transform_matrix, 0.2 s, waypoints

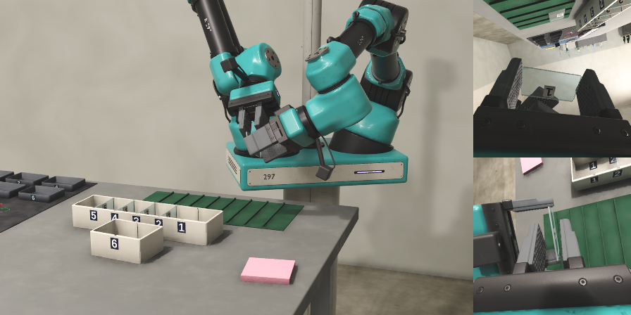R 630 -300 166, 79 -22 -57, -43 -86 -27, 22. L 658 -291 131, -30 -81 -51, 76 -52 38, 69. Camera 1993 -560 445, -96 16 -24, 17 99 0
right matrix: 0.433 -0.428 0.794 0.630 -0.456 -0.863 -0.216 -0.300 0.777 -0.268 -0.569 0.166; gripper: 0.022
left matrix: 0.575 0.761 -0.301 0.658 0.269 -0.523 -0.809 -0.291 -0.773 0.384 -0.505 0.131; gripper: 0.069

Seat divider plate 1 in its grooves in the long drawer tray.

right matrix: 0.433 -0.427 0.794 0.637 -0.456 -0.863 -0.216 -0.301 0.778 -0.268 -0.568 0.161
left gripper: 0.063
